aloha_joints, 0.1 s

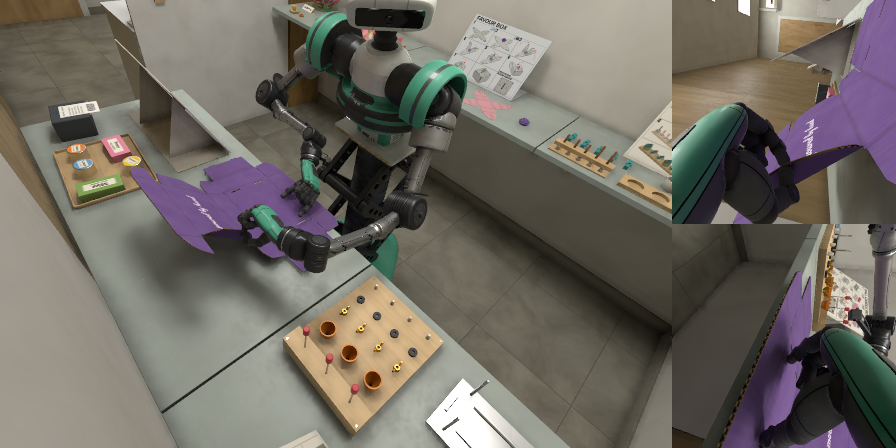R joints 37 38 -76 130 -8 -55 -9, 384 40 831, 78 -5 -63, 7 100 2, 56, tips 10 -2 124, 11 94 126, 6 43 73, -9 40 65, -21 39 58. L joints 40 20 -6 75 101 -76 -117, 612 124 942, 61 -60 -51, 36 79 -50, 0, tips 17 -33 108, 20 -46 106, 7 -45 62, -10 -43 56, -22 -42 51. Torso joints 237. Base. Camera 851 645 1574, -51 -46 -73, -74 66 11
[0.691, 0.355, -0.113, 1.312, 1.756, -1.323, -2.034, 0.00, 0.017, -0.033, 0.108, 0.020, -0.046, 0.106, 0.007, -0.045, 0.062, -0.010, -0.043, 0.056, -0.022, -0.042, 0.051, 0.640, 0.662, -1.332, 2.277, -0.147, -0.965, -0.159, 0.58, 0.010, -0.002, 0.124, 0.011, 0.094, 0.126, 0.006, 0.043, 0.073, -0.009, 0.040, 0.065, -0.021, 0.039, 0.058, 0.237, 0.000, 0.000, 0.000]

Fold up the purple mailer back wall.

[0.634, 0.371, -0.088, 1.414, 1.765, -1.338, -2.123, 0.00, 0.019, -0.047, 0.097, 0.025, -0.029, 0.090, 0.007, -0.045, 0.062, -0.010, -0.043, 0.056, -0.021, -0.041, 0.052, 0.645, 0.652, -1.337, 2.259, -0.129, -0.979, -0.168, 0.61, 0.015, -0.004, 0.125, 0.015, 0.097, 0.126, 0.006, 0.043, 0.073, -0.010, 0.040, 0.064, -0.021, 0.040, 0.058, 0.237, 0.000, 0.000, 0.000]
